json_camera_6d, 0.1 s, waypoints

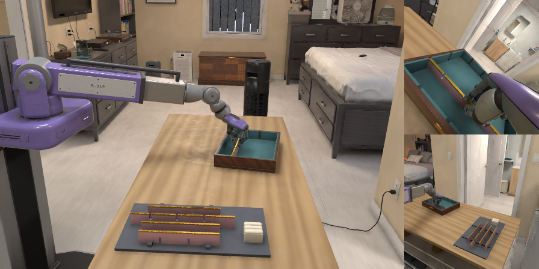R 141 33 1527, 0 92 38, 100 1 -3, 2, tips 15 39 122, 22 58 122, 6 54 123, -8 28 64, -17 30 56. Base. Camera 618, 0 -94 -35
{"arm": {"position": [0.141, 0.033, 1.527], "rotation": [0.034, -0.382, 0.923, 0.999, 0.010, -0.032], "gripper": 0.002, "thumb": [0.015, 0.039, 0.122], "index": [0.022, 0.058, 0.122], "middle": [0.006, 0.054, 0.123], "ring": [-0.008, 0.028, 0.064], "little": [-0.017, 0.030, 0.056]}, "base": [0.000, 0.000, 0.000]}

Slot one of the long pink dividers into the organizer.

{"arm": {"position": [0.141, 0.032, 1.528], "rotation": [0.034, -0.382, 0.924, 0.999, 0.012, -0.032], "gripper": 0.004, "thumb": [0.014, 0.038, 0.122], "index": [0.022, 0.059, 0.122], "middle": [0.006, 0.055, 0.123], "ring": [-0.008, 0.028, 0.065], "little": [-0.016, 0.030, 0.056]}, "base": [0.000, 0.001, 0.000]}
